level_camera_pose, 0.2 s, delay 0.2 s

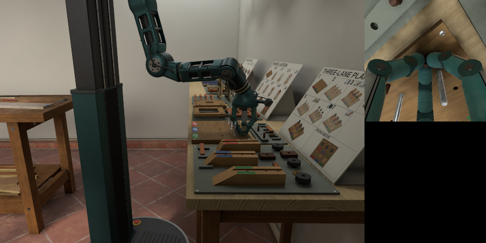R 227 290 912, 0 100 0, -95 0 -31, 4, tips 0 -10 152, 10 6 152, -9 5 152. Base. Camera 321, 0 26 96, 100 1 0
R557573478500600500405500469004t500500500i500500500m500500500 B500500500

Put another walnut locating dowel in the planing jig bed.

R557573478500600500405500469010t500496499i503501499m497501499
